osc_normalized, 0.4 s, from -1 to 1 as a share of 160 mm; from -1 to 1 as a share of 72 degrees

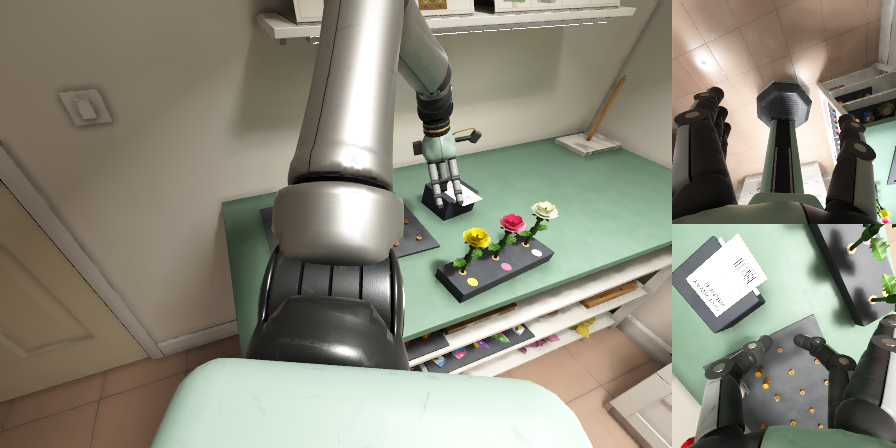R -168 -780 163, -27 1 -96, -3 100 2, 23, tips 0 -22 144, 23 102 130, 0 19 146, -23 100 131. L 484 33 294, 0 0 -100, 0 -100 0, 126, tips 0 76 145, 23 -74 147, 0 -74 147, -23 -74 147. Base. Head -86 41. Camera 58 -87 605, 5 -75 -65, -100 -7 0

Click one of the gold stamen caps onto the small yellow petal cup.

[0.383, -0.377, -0.302, 0.013, -0.039, 0.039, 0.68, 0.000, -0.012, 0.005, 0.000, 0.016, -0.017, 0.000, 0.008, 0.009, 0.000, 0.012, -0.011, 0.001, -0.002, 0.000, 0.000, 0.000, 0.000, -1.00, 0.000, 0.000, 0.000, 0.000, 0.000, 0.000, 0.000, 0.000, 0.000, 0.000, 0.000, 0.000, 0.000, 0.000, 0.000, 0.000, 0.000]
